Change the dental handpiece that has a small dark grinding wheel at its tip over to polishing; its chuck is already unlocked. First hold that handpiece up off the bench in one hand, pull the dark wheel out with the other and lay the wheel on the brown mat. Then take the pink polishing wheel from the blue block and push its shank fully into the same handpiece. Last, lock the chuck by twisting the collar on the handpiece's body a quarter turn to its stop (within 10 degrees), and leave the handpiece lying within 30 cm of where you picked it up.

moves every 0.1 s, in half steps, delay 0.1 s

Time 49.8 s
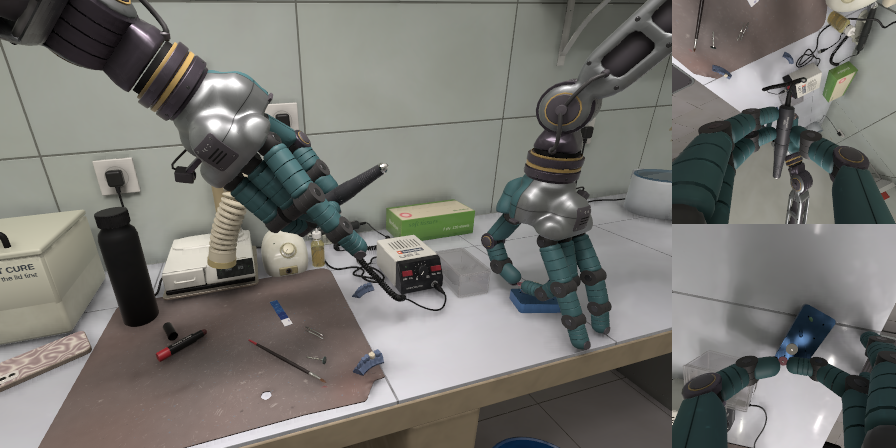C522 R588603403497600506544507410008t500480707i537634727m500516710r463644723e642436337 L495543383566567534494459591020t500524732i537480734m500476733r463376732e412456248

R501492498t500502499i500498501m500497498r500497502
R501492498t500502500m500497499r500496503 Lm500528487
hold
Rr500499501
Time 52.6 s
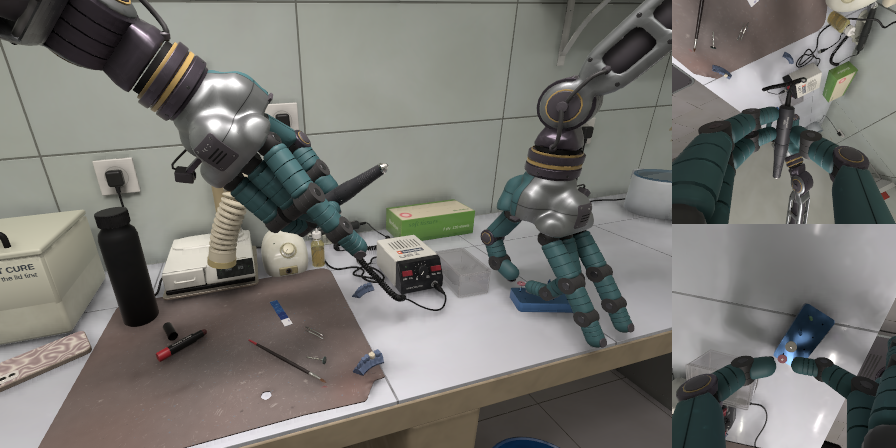C522 R588602403497600506544507410022t500473707i537664707m500524710r463664707e642435337 L495543383566567534494459591020t500524732i537480734m500476733r463376732e412456248

hold
hold
hold
hold
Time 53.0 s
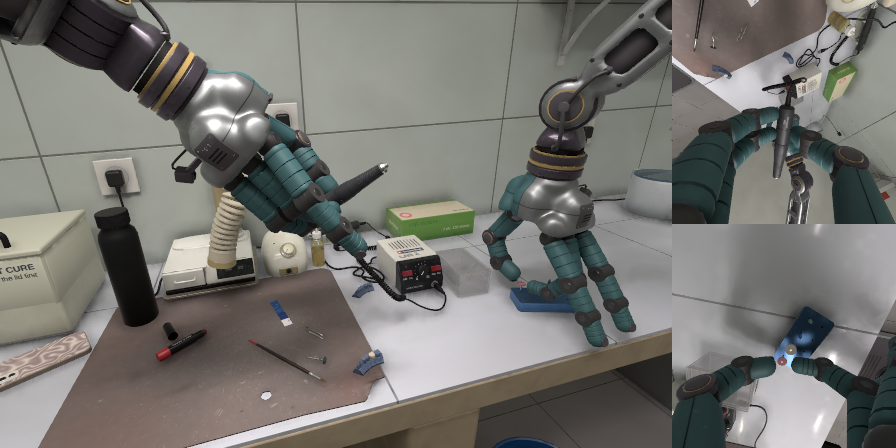C522 R589603404497600506544507410022t500473707i537664706m500524710r463664707e643436337 L495543383566567534494459591020t500524732i537480734m500476733r463376732e412456248

hold
hold
hold
R502498501t500505500m500495500
hold
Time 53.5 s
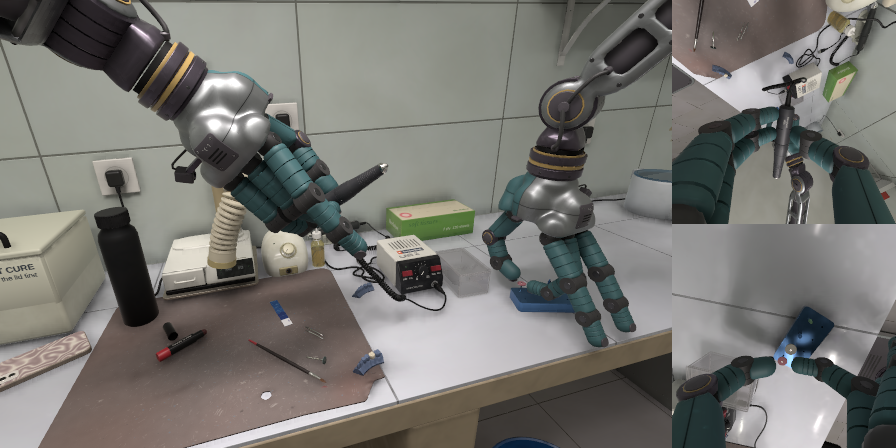C522 R589603404497600506544507410022t500473707i537664706m500524710r463664707e643436337 L495543383566567534494459591020t500524732i537480734m500476733r463376732e412456248

hold
Rt500504500m500495500
Rm500495500
Rt500503500m500495500
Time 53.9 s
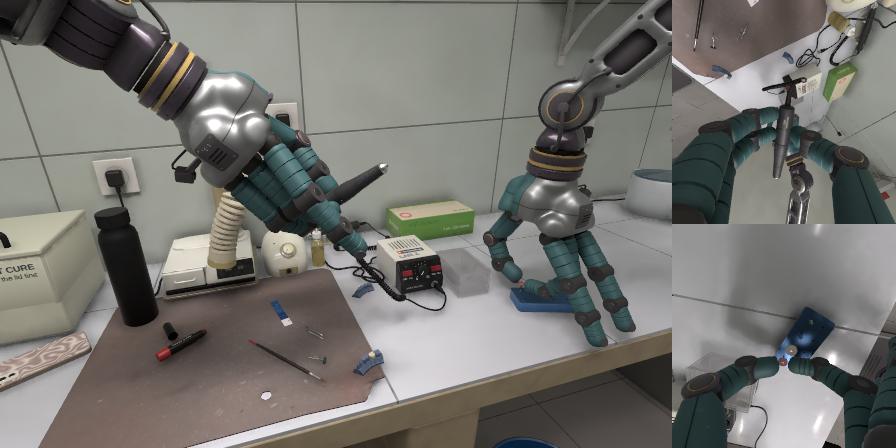C522 R589603404497600506544507410011t500478708i537664706m500518710r463664707e643436337 L495543383566567534494459591020t500524732i537480734m500476733r463376732e412456248

Rt500504500m500495500
Rt500499500m500499500
Rt500501499i500494505m500497498r500495505
Rt500501498i500490508m500496497r500490508
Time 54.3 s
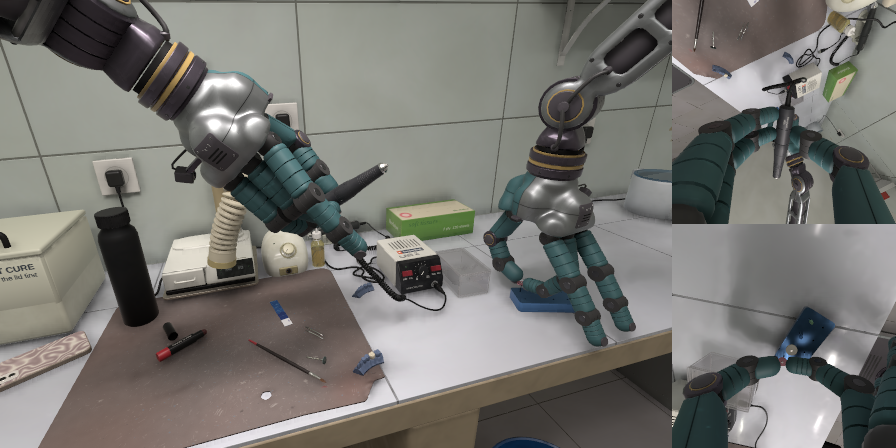C522 R589602404497600506544507410007t500479708i537664706m500515711r463664707e643436337 L495543383566567534494459591020t500523732i537480734m500476733r463376732e412456248

Rt500503498i500490508m500495497r500490508
R501498498i500490508m500496499r500490508
Ri500490507r500490507
Ri500490507r500489507
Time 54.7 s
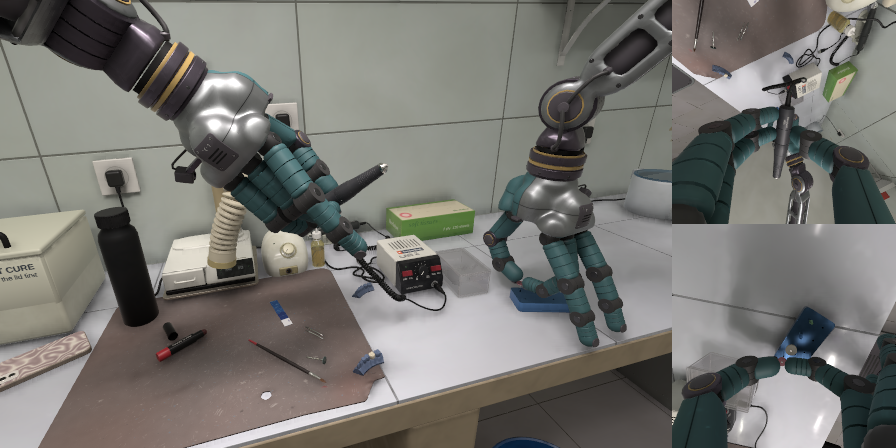C522 R589603404497600506544507410006t500479708i537651717m500513710r463651718e643436337 L495543383566567534494459591020t500524732i537480734m500476733r463376732e412456248

Ri500489507r500489507
Ri500489507r500489507
Ri500489506r500489506
Ri500491505
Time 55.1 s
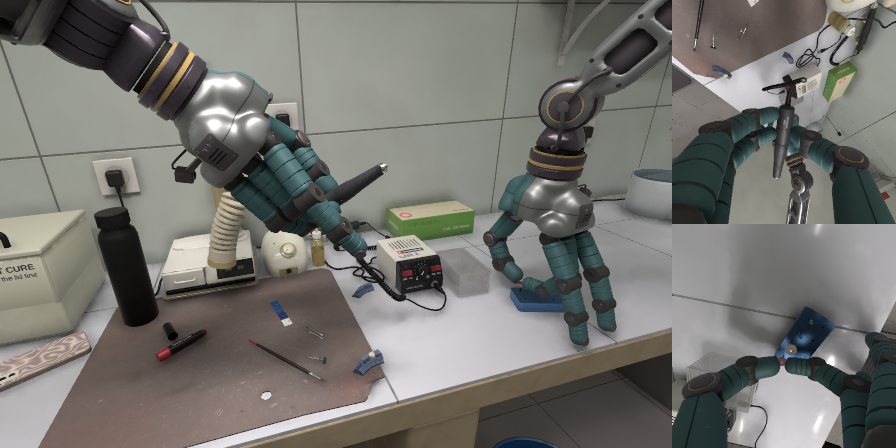C522 R589603404497600506544507410006t500479708i537639725m500513710r463639725e643436337 L495543383566567534494459591020t500523732i537480734m500476733r463376732e412456248

hold
hold
R501496498
R501494498
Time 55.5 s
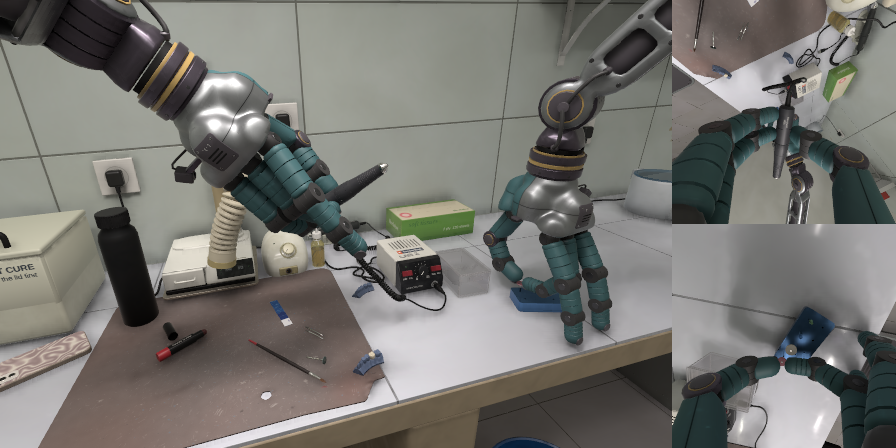C522 R589603404497600506544507410006t500479708i537632728m500513710r463632728e643436337 L495543383566567534494459591020t500524732i537480734m500476733r463376732e412456248

R501492498
R501490498
hold
hold
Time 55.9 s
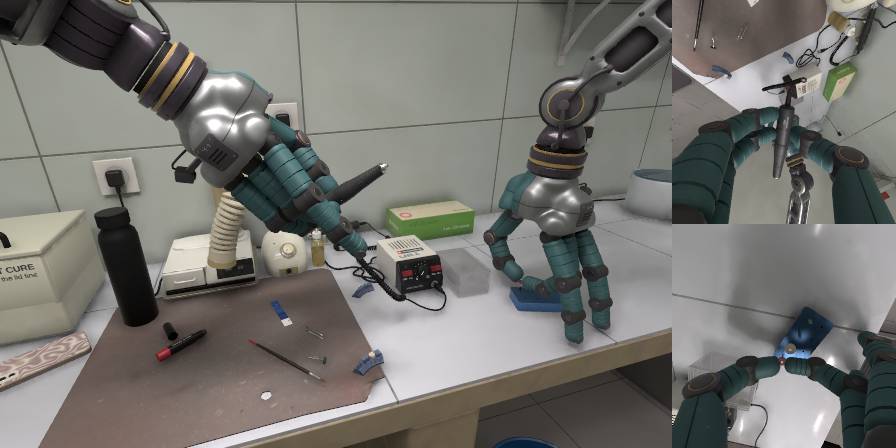C522 R589602404497600506544507410005t500479708i537632728m500513710r463632728e643435337 L495543383566567534494459591020t500524732i537480734m500476733r463376732e412456248

hold
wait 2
R501494498
R501490498
R501482498
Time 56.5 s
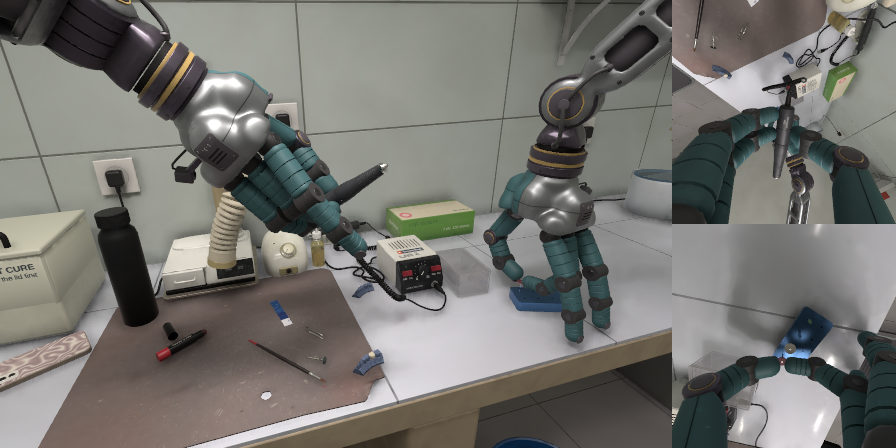C522 R589602404497600506544507410005t500479708i537632728m500513710r463632728e643435337 L495543383566567534494459591020t500524732i537480734m500476733r463376732e412456248

R501476498
R503464499501498498500
R503452499503494499500
R500434496507488503500
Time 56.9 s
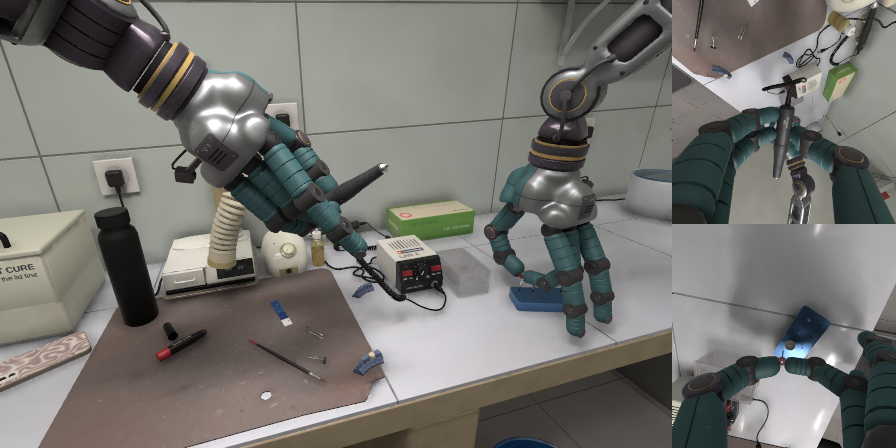C522 R589598404497600507544507411006t500479708i537632728m500513710r463632728e643432336 L495543383566567534494459591020t500524732i537480734m500476733r463376732e412456248

R500422489511480504500
R497414480517468506500
R495412468521458508500
R493414457521450512500
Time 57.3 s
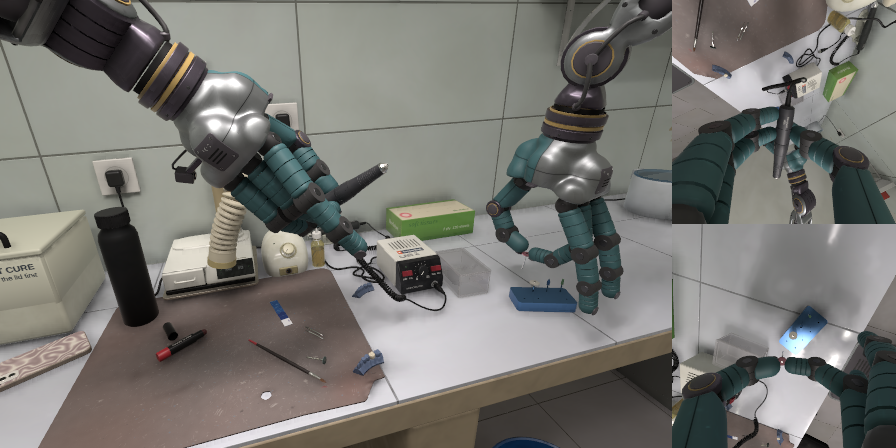C522 R589584403493599514556516419006t500479708i537632728m500513710r463632728e648419329 L495543383566567534494459591020t500524732i537480734m500476733r463376732e412456248

R489414449520448514500
R491416445520446514500
R489418445520444514500
R490424447520446516500e590486435
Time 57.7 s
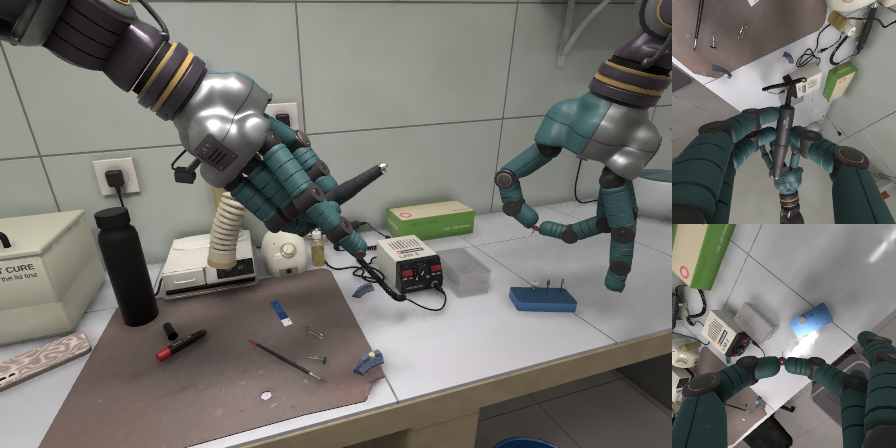C522 R586566394478594526578532447006t500479708i537632728m500513710r463632728e660404315 L495543383566567534494459591020t500524732i537480734m500476733r463376732e412457248

R488428451518450515500e589498439
R483430453518450515500e591510444
R479430454520450514500e597526446
R465432455522450515500e594538454
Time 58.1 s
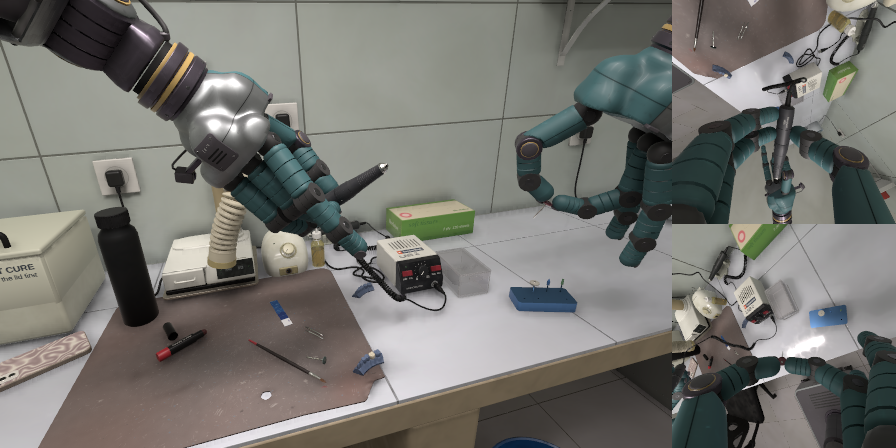C522 R583551383461588528588544483006t500479708i537632728m500513710r463632728e674397301 L495543383566567534494459591020t500524732i537480734m500476733r463376732e412457248

R447436459527452514500e581546466
R423440465532456512500e554540486
R406444471536460511500e520524503 L499496497t500475489i500514495m500527488
R395448474536462511500e489504517
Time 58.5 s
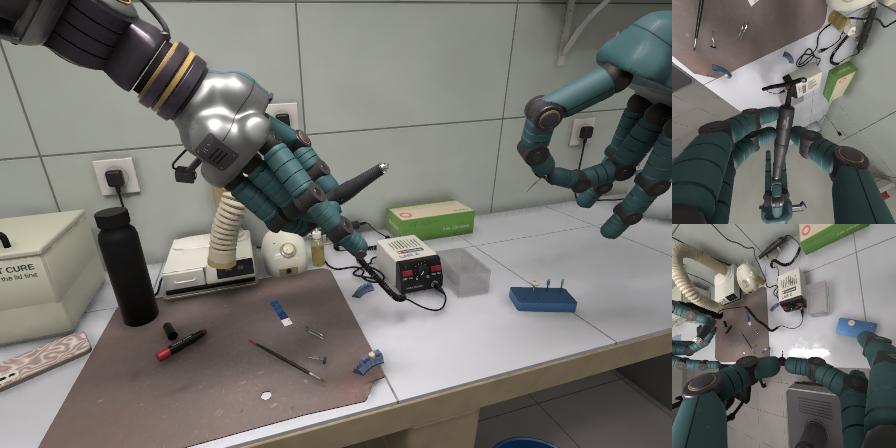C522 R572538375446579530584550522006t500479708i537632728m500513710r463632728e686399293 L495543383566567534494459591020t500524732i537480734m500476733r463376732e412457248

R391450472537464510500
R390450474537464510500
R392450475539466510500
R403460481533470508500
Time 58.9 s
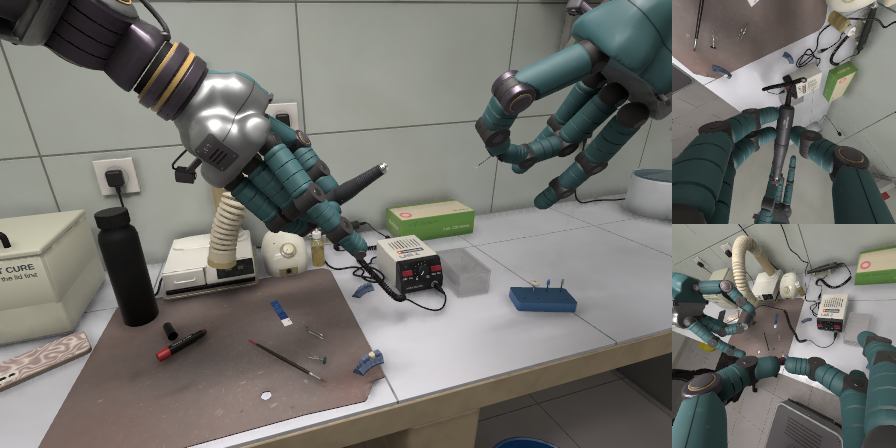C522 R551528371433567533571544555006t500479708i537632728m500513710r463632728e678395295 L495543383566567534494459591020t500523732i537480734m500475733r463376732e412456249

R413472487528476506500
R430492498518484503500
R447506506510490502500 L503496499
R462514509504496501500
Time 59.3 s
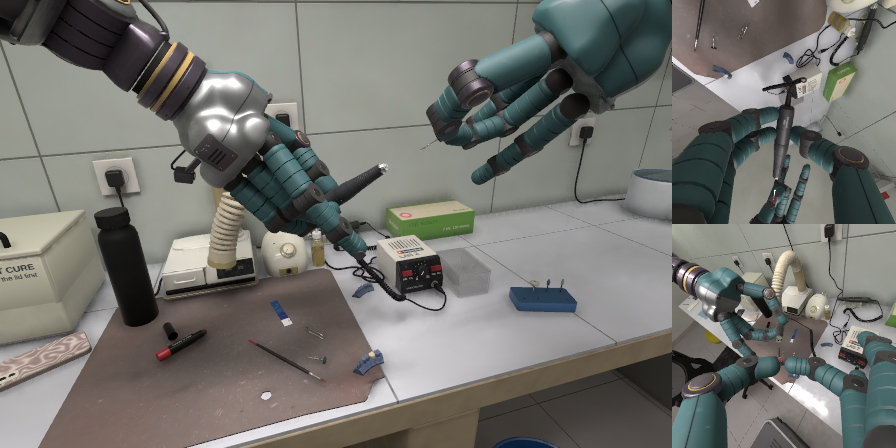C522 R533523368425557533558533574006t500479708i537632728m500513710r463632728e666391302 L495543383566567534494459591020t500523732i537480734m500475733r463376732e412456248

R477514511
R487508506
R495502502
R500500500
